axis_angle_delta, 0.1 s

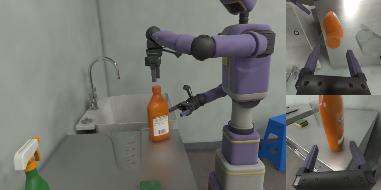R 328 21 99, 79 61 -10, 61 -79 0, 68. L 421 87 294, 0 0 -100, 26 96 0, 58. Camera 452 960 485, 3 -96 -29, -100 -2 -7

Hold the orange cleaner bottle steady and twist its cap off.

right position: 0.0 0.0 0.0
left position: 0.0 0.0 0.0; rotation: -0.68 -0.22 0.70 0.1
